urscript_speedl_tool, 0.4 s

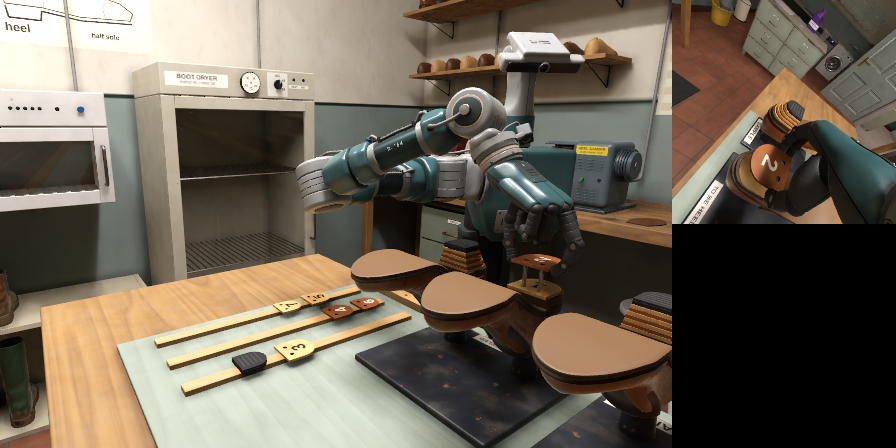R 281 184 575, 1 100 -1, 59 -1 -81, 52, tips 16 13 125, 24 79 125, 7 80 125, -10 43 56, -22 42 52. Base. Camera 1208, 0 23 97, 100 -1 0

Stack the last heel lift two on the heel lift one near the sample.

speedl(in_tool([0.000, 0.000, 0.018, 0.00, 0.00, 0.00]), a=5)
rq_move(157)
set_thumb([0.000, 0.000, 0.000])
set_index([0.000, 0.000, 0.000])
set_middle([0.000, 0.000, 0.000])
set_ring([0.000, 0.000, 0.000])
set_little([0.000, 0.000, 0.000])
set_base([0.000, 0.000, 0.000])
